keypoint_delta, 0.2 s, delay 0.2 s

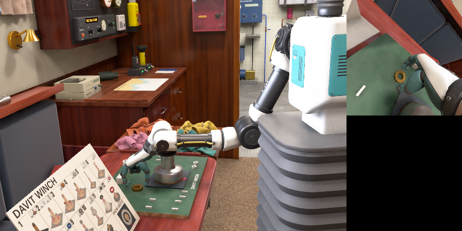R -165 633 1261, 0 100 0, -99 0 15, 55, tips 15 13 124, 23 83 125, 7 83 125, -10 40 66, -22 39 59. Base. Camera 677, -1 28 96, 100 4 0

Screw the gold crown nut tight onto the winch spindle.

R500513501505499499496499499t500497500i500501500m500501500r500500500l501500501 B500500500
